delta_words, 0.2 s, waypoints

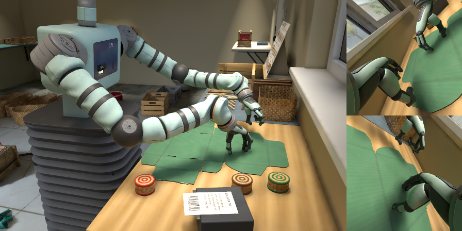R 215 464 877, 1 100 1, 93 -2 36, 46, tips 12 12 105, 18 70 105, 3 71 105. L 314 429 1005, 15 95 -26, -38 30 88, 30, tips 13 -10 91, 13 -69 91, 5 -36 63. Base. Camera 1279, -1 35 94, 100 2 0

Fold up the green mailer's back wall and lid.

R left 1 down 9 near 1 tipright 1 open 7t501493500i500500500m500500500 L right 1 down 1 tipaway 0 open 1t500500500m500500499 B500500500
